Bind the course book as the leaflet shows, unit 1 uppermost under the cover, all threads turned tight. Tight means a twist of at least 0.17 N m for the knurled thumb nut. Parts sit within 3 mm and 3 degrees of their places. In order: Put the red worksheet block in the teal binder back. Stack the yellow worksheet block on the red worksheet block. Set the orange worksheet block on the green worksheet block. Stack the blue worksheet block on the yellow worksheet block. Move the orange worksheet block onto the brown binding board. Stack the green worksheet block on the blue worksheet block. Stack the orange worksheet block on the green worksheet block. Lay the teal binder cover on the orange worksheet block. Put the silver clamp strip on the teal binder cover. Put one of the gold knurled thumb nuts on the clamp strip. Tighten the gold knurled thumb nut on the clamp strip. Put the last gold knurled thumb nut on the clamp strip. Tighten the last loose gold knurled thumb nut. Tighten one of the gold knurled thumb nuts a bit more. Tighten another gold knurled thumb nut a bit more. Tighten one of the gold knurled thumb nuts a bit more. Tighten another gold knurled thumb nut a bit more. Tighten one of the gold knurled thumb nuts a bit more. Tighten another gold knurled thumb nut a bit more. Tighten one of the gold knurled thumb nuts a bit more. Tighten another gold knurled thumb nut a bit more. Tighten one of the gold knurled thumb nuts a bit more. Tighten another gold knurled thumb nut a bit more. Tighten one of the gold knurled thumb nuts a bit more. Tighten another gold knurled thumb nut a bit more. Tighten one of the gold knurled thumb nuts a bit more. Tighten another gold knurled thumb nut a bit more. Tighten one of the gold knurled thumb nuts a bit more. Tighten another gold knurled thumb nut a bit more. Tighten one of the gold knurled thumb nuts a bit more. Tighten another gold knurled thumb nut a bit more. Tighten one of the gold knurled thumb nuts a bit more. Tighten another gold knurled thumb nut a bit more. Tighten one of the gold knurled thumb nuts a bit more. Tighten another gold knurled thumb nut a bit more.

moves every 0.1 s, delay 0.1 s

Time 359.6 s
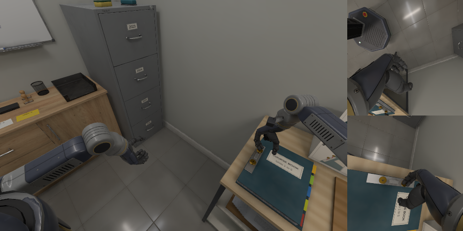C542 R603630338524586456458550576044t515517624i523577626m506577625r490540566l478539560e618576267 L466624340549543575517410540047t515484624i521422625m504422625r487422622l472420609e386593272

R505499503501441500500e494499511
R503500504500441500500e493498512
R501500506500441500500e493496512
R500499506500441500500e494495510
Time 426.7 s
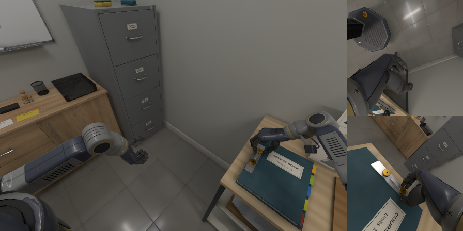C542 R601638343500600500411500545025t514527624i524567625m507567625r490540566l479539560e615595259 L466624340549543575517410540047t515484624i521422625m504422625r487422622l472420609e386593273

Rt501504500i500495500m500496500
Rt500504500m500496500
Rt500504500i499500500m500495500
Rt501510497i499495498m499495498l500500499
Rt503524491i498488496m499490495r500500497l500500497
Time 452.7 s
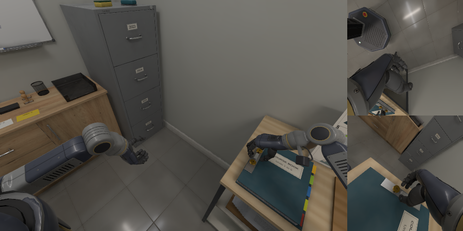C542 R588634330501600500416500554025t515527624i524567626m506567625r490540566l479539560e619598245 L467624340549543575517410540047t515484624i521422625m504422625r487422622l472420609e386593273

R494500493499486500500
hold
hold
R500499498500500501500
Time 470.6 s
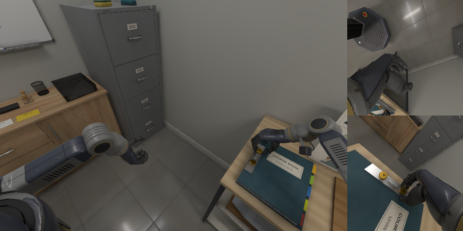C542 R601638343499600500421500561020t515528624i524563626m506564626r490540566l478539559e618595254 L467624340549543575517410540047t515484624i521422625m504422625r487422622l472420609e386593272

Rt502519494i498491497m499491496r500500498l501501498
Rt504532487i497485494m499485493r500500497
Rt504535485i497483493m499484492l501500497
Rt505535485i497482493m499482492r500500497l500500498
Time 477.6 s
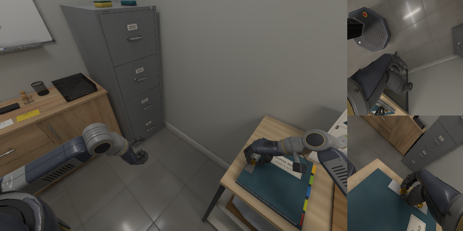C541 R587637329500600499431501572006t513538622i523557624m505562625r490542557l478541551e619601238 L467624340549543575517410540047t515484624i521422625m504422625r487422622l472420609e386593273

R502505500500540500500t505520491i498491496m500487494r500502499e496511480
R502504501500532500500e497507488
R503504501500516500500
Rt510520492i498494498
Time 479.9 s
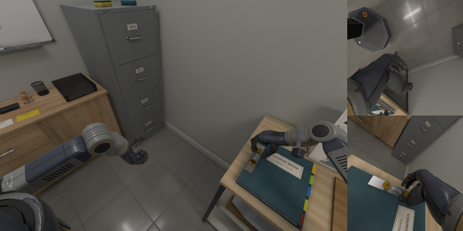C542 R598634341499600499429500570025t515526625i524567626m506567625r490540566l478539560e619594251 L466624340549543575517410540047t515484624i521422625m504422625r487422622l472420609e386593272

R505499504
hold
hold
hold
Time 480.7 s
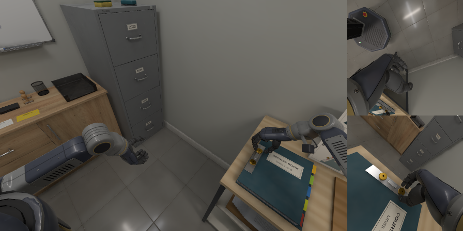C542 R601636343500600499418500557025t515526625i524567626m506567625r490540566l478539560e618593255 L466624340549543575517410540047t515484624i521422625m504422625r487422622l472420609e386593273

R500504499e501499500
hold
hold
hold
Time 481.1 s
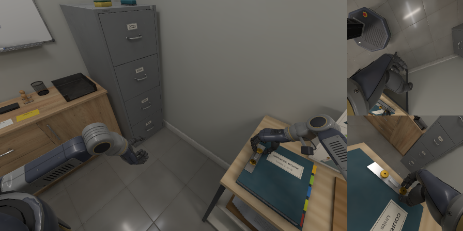C542 R601638343500600500416500555025t515526625i524567626m506567625r490540566l478539560e618593256 L466624340549543575517410540047t515484624i521422625m504422625r487422622l472420609e386593273

Rt500506500i500494500m500495500
hold
Rt500506500i500494500m500495500
Rt500507498i499496499m500497499
Rt502521493i498490497m500491496r500500498l501500498
Rt503532487i497485494m499486493r500500497
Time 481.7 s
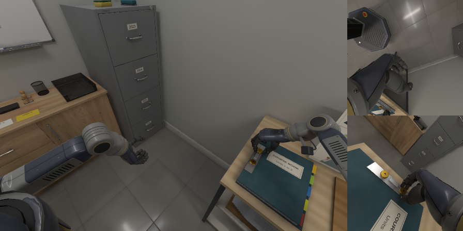C542 R601638343500600500416500555017t515530625i524562626m506563626r490540566l479539559e618593256 L466624340549543575517410540047t515484624i521422625m504422625r487422622l472420609e386593273

Ri498485494r500500497l501500497
Ri498484494m499485494r500500497
R499499499m500486494r500500497l501500498
Rt504529488i497485495r500500497l500500498
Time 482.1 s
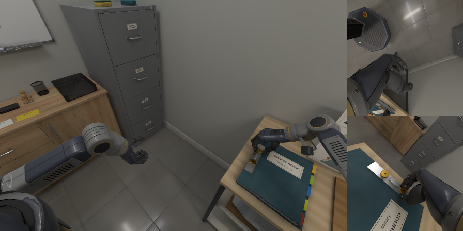C542 R601638343500600500416500555015t514531625i524561625m506562625r490540562l479539556e618593256 L466624340549543575517410540047t515484624i521422625m504422625r487422622l472420609e386593273

Ri497486495r500500497l500500498
Rt504528489i497487495m499487494l500500498
R499499499500510500500t504527490r500501497l500501498
R499500499499527500500t504526490l500501498
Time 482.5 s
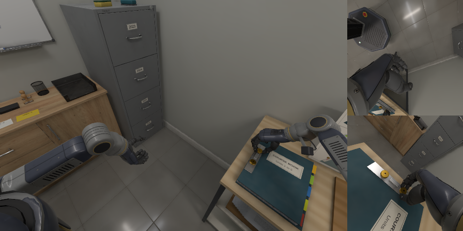C542 R601638343500600500420500560016t514531625i524561625m506562625r490540559l479540553e618594254 L466624340549543575517410540047t515484624i521422625m504422625r487422622l472420609e386593272

R500500499500539500500i498488496m500488495l500501498
R500500499500543500500t508525491r499501499e503508473
R500500499500543500500l500501499
R501500500500543500500
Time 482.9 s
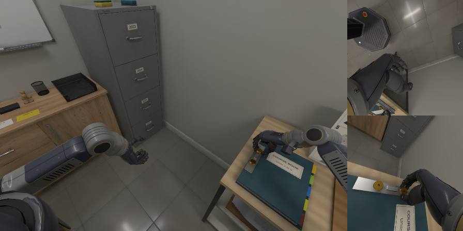C542 R601639343500600500468500595015t511532624i525560625m506564626r490541557l478541551e619598243 L467624340550543575517410540047t515484624i521422625m504422625r487422622l472420609e386593273

R501500500500534500500t510524491i497490496m499486494r500502499
R501500499500517500500t512524492
Rt513524492
Rt514524492
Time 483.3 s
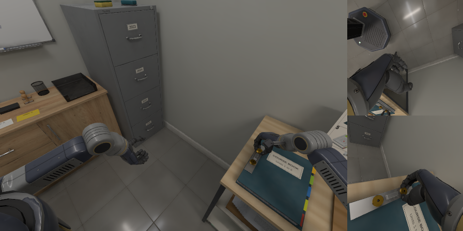C542 R600639343500600500498500600015t509532624i524560625m506564626r490543556l478542551e619600242 L467625340550543575517410540047t515484624i521422625m504422625r487422622l472420609e386593273

R502500499500501500500t514525491
hold
R501500499t507513496i499494498m500493497
Rt499500500i500499500m500499500
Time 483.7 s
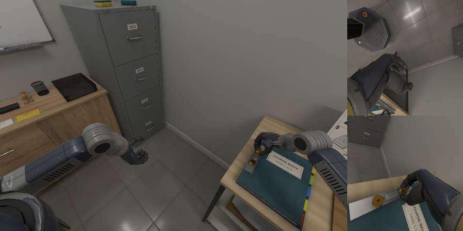C542 R600639343500600500498500600016t512531624i524561625m506564626r490543556l478542551e619600242 L467624340549543575517410540047t515484624i521422625m504422625r487422622l472420609e386593273

Rt499499500i500501500m500501500
Rt499498500i499503500m500503500
Rt500497500i499504500m500504500
Rt500497500i500503500m500504500
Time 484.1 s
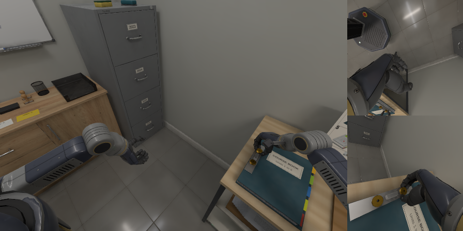C542 R601639343500600500499500600022t510528624i524564625m506566626r490543556l478542551e619600242 L467625340549543575517410540047t515484624i521422625m504422625r487422622l472420609e386593273

Rt500497500i500502500m500504500
hold
R499498499
R499495499i500499500m500502501
R498491498500497500500t501500500m500499500r500499502l500499501
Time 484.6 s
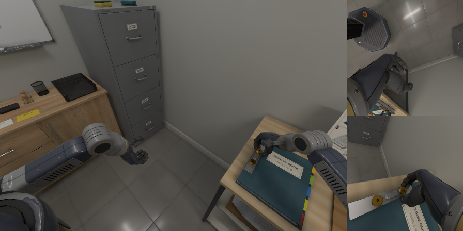C542 R601639343500600500499500600027t510526624i524566625m506570625r490543556l478542551e618600242 L467624340549543575517410540047t515484624i521422625m504422625r487422622l472420609e386593273

R496487496500491500500t503500500i500501500m500497500r500498504l500499504e505490500
R492488491500481500500t504501500r500497505l500499503e506490497
R488494486500469500500r500499506l501499505
R485498483500462500500t502501500l500500503
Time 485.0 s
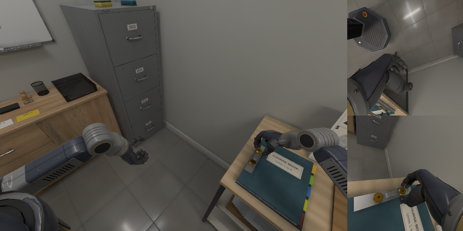C542 R598634340500600500478500597026t513526624i524567625m506568626r490540560l478540554e621596240 L467624340549543575517410540047t515484624i521422625m504422625r487422622l472420609e386593273

R484499482500459500500r500500504l500500503
R483500482500458501500l500500502
R482500482500458501500r500500502e499495515
R484500484500464500500r500500501e500493516
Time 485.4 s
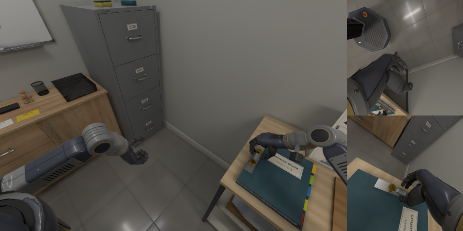C542 R592634334500600500431500572025t515527624i524567625m506567626r490540565l478540558e620596242 L467624340549543575517410540047t515484624i521422625m504422625r487422622l472420609e386593273

R489500488500473500500e499495514
R493500492500483500500l501499501
hold
R499500498499499500500
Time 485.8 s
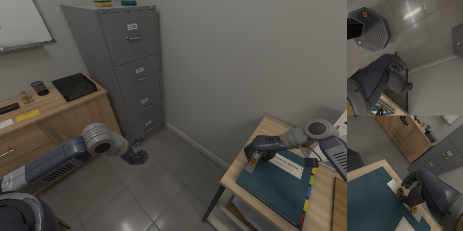C542 R587634329500600501407500538025t515527624i524567625m506567626r490540566l478540559e620594247 L467625340549543575517410540047t515484624i521422625m504422625r487422622l472420609e386593272

hold
hold
R500504500500494501500
R500508500500490501500
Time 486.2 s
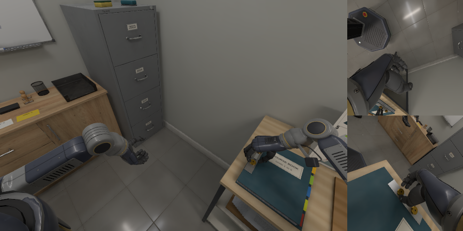C542 R587634329500600500407500537025t515527624i524567625m506567626r490540566l479539559e620594247 L467625340549543575517410540047t515484624i521422625m504422625r487422622l472420609e386593272

R500509499500492500500
R500508499
hold
R500501499
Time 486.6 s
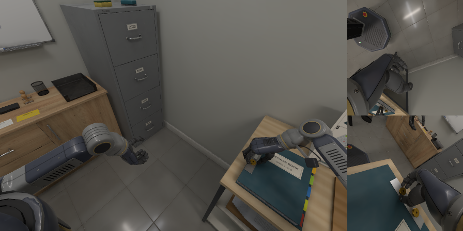C542 R587638329500600499404500526025t515527624i524567625m506567626r490540566l479539559e619595250 L467625340549543575517410540047t515484624i521422625m504422625r487422622l472420609e386593272

hold
hold
Rt500505500i500495500m500494500
hold
Rt500505500i499495500m500494500
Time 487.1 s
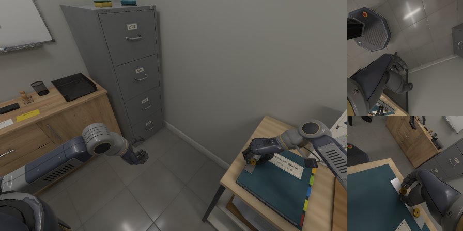C542 R587639329500600500404500527021t515529625i524564625m506564626r490540566l479539559e619595250 L467625340549543575517410540047t515484624i521422625m504422625r487422622l472420609e386593272

Rt501500500i499497500m500499499
Rt502514496i499494498m499492497r500500499l500500499
Rt503527490i498488496m499487494r500500497l500500497
Rt503530488i498487495m499485493l501500497
Rt502523491i498490496m500489494r500500497
Rt502522492m500489495r500500497l501501498
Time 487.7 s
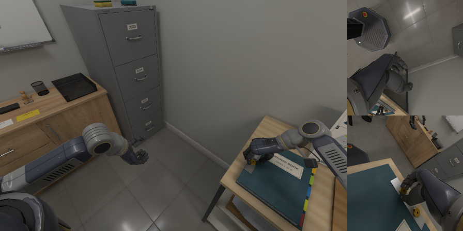C542 R587639329500600499404500527016t515531624i524562625m506562626r490540564l479539557e619595250 L466625340549543575517410540047t515484624i521422625m504422625r487422622l472420609e386593272

Rl500500498
Rt502523492i498489496m500488495r500500497l500500498
Rr500500497l500500498
hold
Rr500501498l500501498
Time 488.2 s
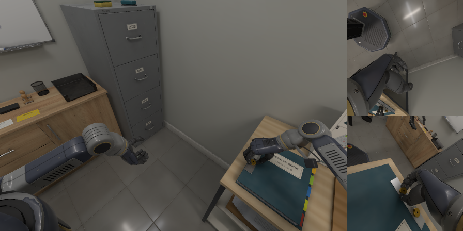C542 R587639329500600500404500527016t515531624i524562625m507562625r490540559l479540553e619595250 L466625340549543575517410540047t515484624i521422625m504422625r487422622l472420609e386593272

R500499499500509500500
R500499499500527500500e503508476
R500500498501539500500m499488495r499501498l500501499
R500500499501543500500t505526490i498489496m498486494
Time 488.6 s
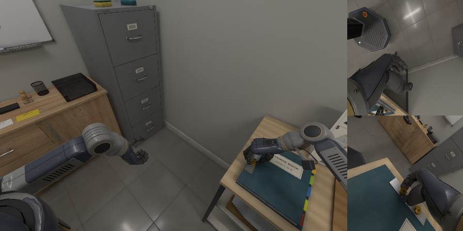C542 R587638328500600499414500551016t511531624i524561625m507563626r490541558l479540552e619598241 L466624340549543575517410540047t515484624i521422625m504422625r487422622l472420609e386593272

R501500500500544500500t509529489i498488496m498483493r500501499l500501499e498509473
R501500500500544500500t512531487i497487495m499481491r500502499
R500500500500534500500i497486495
R499499499500516500500t514529488m499484493
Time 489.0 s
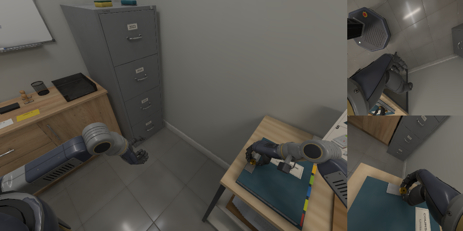C542 R587638329500600500460500592014t507533623i524562625m507562625r490543556l478542551e618602232 L467624340549543575517410540047t515484624i521422625m504422625r487422622l472420609e386593273

Rt515528489m498485493
Rt515527489
Rt516525490i496487495m500487494
Rt508513496i498493498m500493497
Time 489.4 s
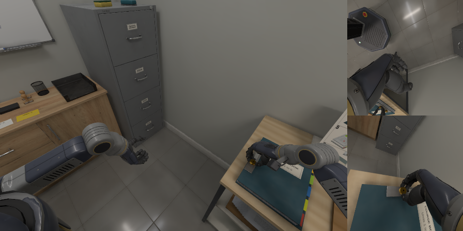C542 R587638329500600500467500595013t508533623i525561625m506561625r490543556l478542551e618603231 L466624340549543575517410540047t515484624i521422625m504422625r487422622l472420609e386593273

Rt499500500i500499500m499500500
R499500498t499499500i501501500m499501500
Rt500498500i500503500m500502500
Rt501497500i500504500m500503500
